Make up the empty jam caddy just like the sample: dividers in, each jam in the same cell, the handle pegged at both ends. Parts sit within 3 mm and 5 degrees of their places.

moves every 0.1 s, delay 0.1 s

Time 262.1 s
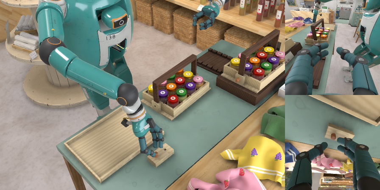C541 R490709424531594485543500590025t500479645i512520646m488521646e411634471 L552686593436525427425501566020t500519645i512482647m488482647e544630680

R499516501
R500510500m500502501
Ri500501500
Ri500501500
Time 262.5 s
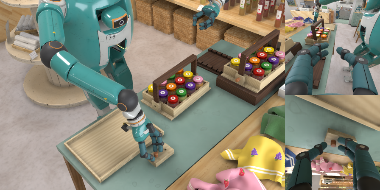C541 R489715424531594485543500590027t500477646i512521647m488522647e411637471 L552686593436525427425501566020t500519645i512482647m488482647e544630680

hold
Ri500502500
Rt500505500i500495500m500495500
hold
Rt500505500m500495500
Rt500505500i500495500m500495500
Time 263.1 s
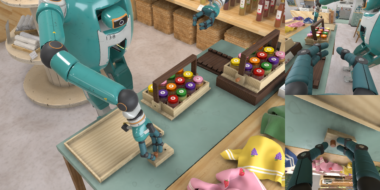C541 R489715424531594486543500590020t500481646i512518647m488518647e411637471 L552686593436525427425501566020t500519645i512482647m488482647e544630680

Rt500505500i500495500m500495500
Rt500505500i500495500m500495500
Rt500505500i500495500m500494500
Rt500505500i500495500m500494500
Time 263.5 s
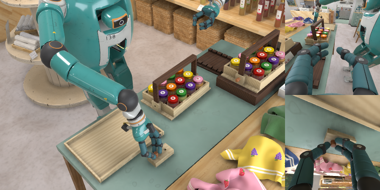C541 R489715424531594486543500590010t500486646i512514647m488513647e411637471 L552686593436525427425501566020t500519645i512482647m488482647e544630680

Rt500503500i500495500m500494500
Rt500502499i500499499m500498499
Rt500506497i500496498m500496498
hold
R500498499m500496498
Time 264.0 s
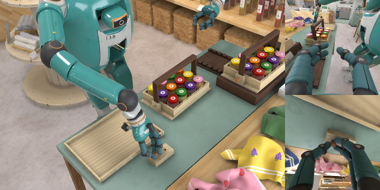C541 R489715424531594486543500590006t500488646i512513647m488510647e411637471 L552686593436525427425501566020t500519645i512482647m488482647e544630680

R500492499
R500485499i500495498m500496498
R500480500t500504499i500496499m500498499
R500482505504503500500
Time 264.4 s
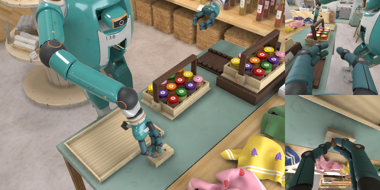C541 R489712424531594485543500590005t500489645i512512646m488510647e411636470 L552686592436525427425501566020t500519645i512482647m488482647e544630680

R499486512511509500500
R497491517517514501500
R496494521521517500500
R496497524523519500500e500500500
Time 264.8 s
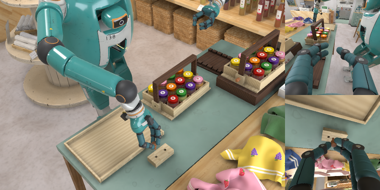C541 R488705429529596495554488584005t500489646i512512647m488510647e410633470 L552686593436525427425501566020t500519645i512482647m488482647e544630680

R495498524524520500500e499501500
R495498524524519500500
R495499524524519500500
R494501525524519500500
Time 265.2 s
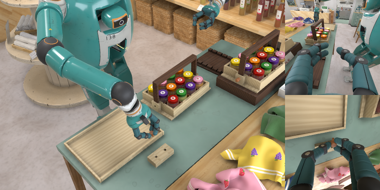C541 R487703440531593520574463556005t500489646i512512647m488510647e409634470 L552686593436525427425501566020t500519645i512482647m488482647e544630680

R495500525524519500500
R495501525524519500500
R495503525524519500500
R494503525524520499500e477509499
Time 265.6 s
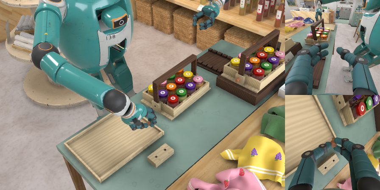C541 R484703451539582542586451517005t500489646i512512647m488510647e403638469 L552686593436525427425501566020t500519645i512482647m488482647e544630680

R494504525524520499500e474510500
R494504526524519500500m500497499e471518502
R495506527524519500500t500504498i500495498e469527505
R495506526524519499500i500496498e466530508
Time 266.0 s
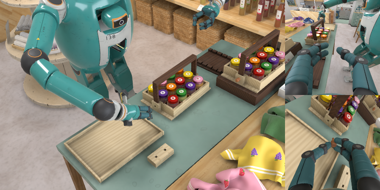C541 R482704463553565555585454474005t500489646i512512647m488510647e392643469 L552686593436525427425501566020t500519645i512482647m488482647e544630680

R495507526524519499500e466532511
R496512526522518500500e470534514
R500515524518515500500i500496499m500498499e477534516
R504518520513510500500e488530514
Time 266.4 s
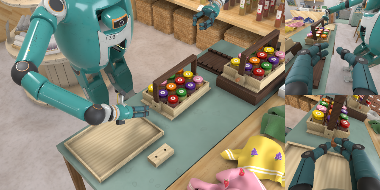C541 R480707474568546557572470438005t500489645i512512646m488510647e378657473 L552686593436525427425501566020t500519645i512482647m488482647e544630680

R505518514507505499500
R505510507502502499500
R502505503
R500502501
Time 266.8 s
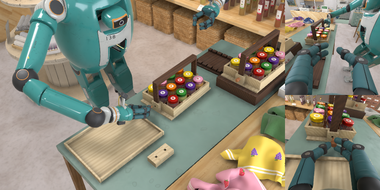C541 R482713480574539555565478427005t500489645i512512647m488510647e375666478 L552686593436525427425501566020t500519645i512482647m488482647e544630680

hold
hold
R502502500503497498500
R504505500505495497500e514518506
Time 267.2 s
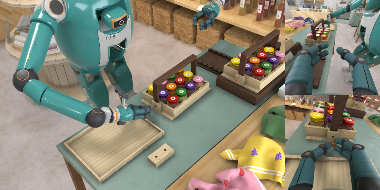C541 R482713480574539555565478427005t500489645i512512647m488510647e375666478 L552686593436525427425501566020t500519645i512482647m488482647e544630680

R504505501504496497500
R503503502
R503500503500500500500
R503500503
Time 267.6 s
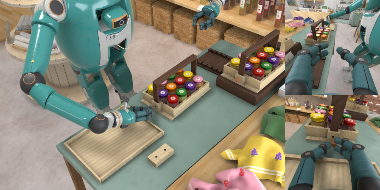C541 R483715481572533561568479430005t500489645i512512647m488510647e380672480 L552686592436525427425501566020t500519645i512482647m488482647e544630680

R503500502
R503500502
R502500503
R502500503
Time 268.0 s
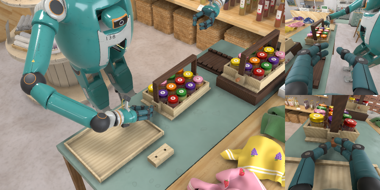C541 R485715482572534560568480430005t500489645i512512647m488510647e380672480 L552686593436525427425501566020t500519645i512482647m488482647e544630680

R502500502
hold
hold
hold
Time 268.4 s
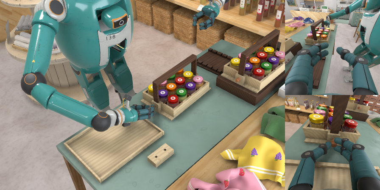C541 R485715483572534560568480430005t500489645i512512647m488510646e380672480 L552686593436525427425501566020t500519645i512482647m488482647e544630680

R501501501
R503502503
R504503504
R504502504
R503501503
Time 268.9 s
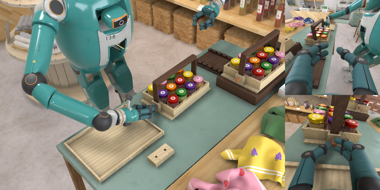C541 R486716484573533560568480430005t500489645i512512647m488510647e381673480 L552686593436525427425501566020t500519645i512482647m488482647e544630680

R502501502
hold
hold
hold
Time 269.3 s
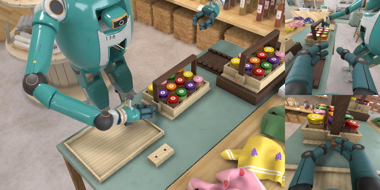C541 R487716484573533560568480430005t500489645i512512646m488510647e381673480 L552686593436525427425501566020t500519645i512482647m488482647e544630680

Rt500502499i500498499m500499499
Rt500501500i500499500m500499500
Rt500498500i500502500m500502500
Rt500497500i500503500m500503500
Rt500496500i500505500m500504500
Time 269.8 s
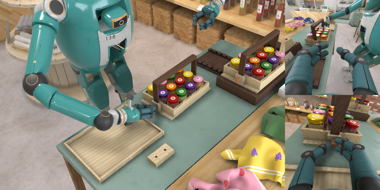C541 R487716484573533560568480430007t500488646i512513646m488511647e381673480 L552686593436525427425501566020t500519645i512482647m488482647e544630680

Rt500494500i500507500m500507500
Ri500507501m500505500
Ri500506501
Ri500505501
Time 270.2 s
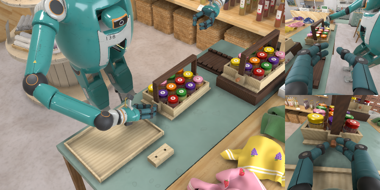C541 R487716484572534560568480430018t500482646i512518646m488517647e381673480 L552686593436525427425501566020t500519645i512482647m488482647e544630680

hold
R499500499
R497500497
R495500495i500499500
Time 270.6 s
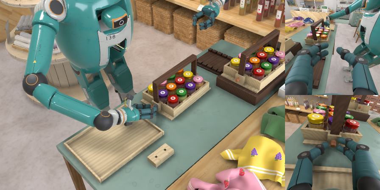C541 R487716484572533560568480430022t500481646i512522647m488518647e381673480 L552686593436525427425501566020t500519645i512482647m488482647e544630680

R493500494i500496500
R492499495
R491498499
R492497505
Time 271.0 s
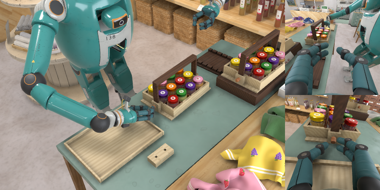C541 R484716482573534560568479430020t500481646i512519647m488518647e380673480 L552686593436525427425501566020t500519645i512482647m488482647e544630680

R493496508
R496496507
R500498505
R503500504
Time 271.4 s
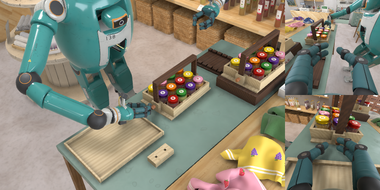C541 R481714485572534560568480430020t500481646i512518647m488518647e376671480 L552686593436525427425501566020t500519645i512482647m488482647e544630680

R504500504
R504500504
R503500503
R502500502
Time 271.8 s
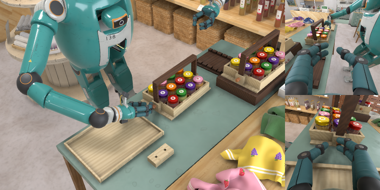C541 R483714486573534560568479430020t500481646i512518647m488517646e376672480 L552686593436525427425501566020t500519645i512482647m488482647e544630680

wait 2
Rm500501501
hold
Rm500502501
hold
R498499499t500492500i500508500m500511501
R493496494t500485500i500515500m500521501
R487489487m500519500
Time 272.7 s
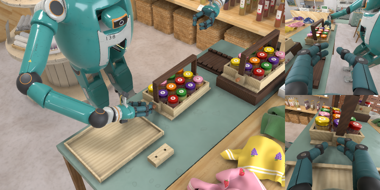C541 R482714486572534560568480430027t500477646i512521647m488522647e376672480 L552686593436525427425501566020t500519645i512482647m488482647e544630680

R482479482m500509500
R480469481m500500499
R480460480
R481459482
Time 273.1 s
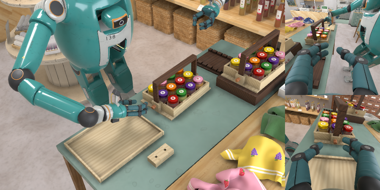C541 R475703478572534560568480430050t500466646i512533647m488534647e371666479 L552686593436525427425501566020t500519645i512482647m488482647e544630680

R484463484m500499500e488488500
R487472487e492496502
R491480491
R494488495
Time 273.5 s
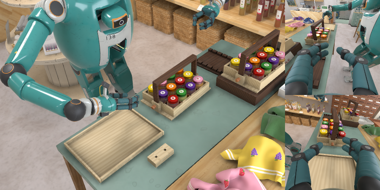C541 R468689472572534560568479430050t500466646i512533647m488533646e365660478 L552686593436525427425501566020t500519645i512482647m488482647e544630680

R498495498
hold
hold
hold
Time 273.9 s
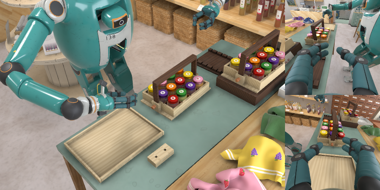C541 R467687471572534560568480430050t500466646i512533647m488533646e365659478 L552686593436525427425501566020t500519645i512482647m488482647e544630680

hold
hold
hold
hold
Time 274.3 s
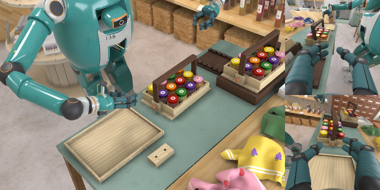C541 R467687471572534560568479430050t500466646i512533647m488533646e365659478 L552686593436525427425501566020t500519645i512482647m488482647e544630680

hold
